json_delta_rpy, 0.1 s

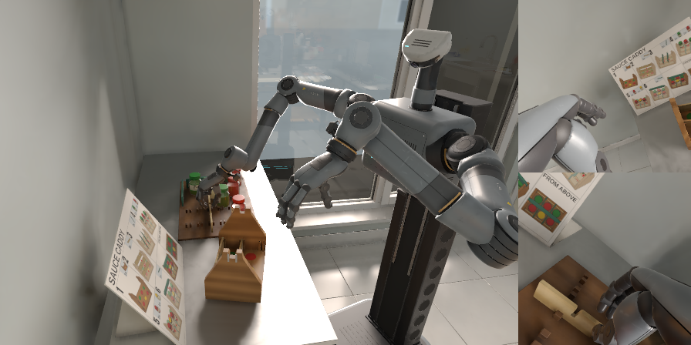R 606 -418 73, 0 0 -100, 97 -25 0, 17, tips 17 30 124, 25 63 125, 6 64 125, -13 40 66. L 568 188 398, 0 0 -100, -100 0 0, 96, tips 17 13 122, 29 -106 123, 6 -107 125, -18 -107 121. Camera 947 724 811, -39 -80 -45, -90 43 2

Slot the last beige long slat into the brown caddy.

{"right": {"position": {"x": 0.0, "y": -0.1, "z": -7.1}}}
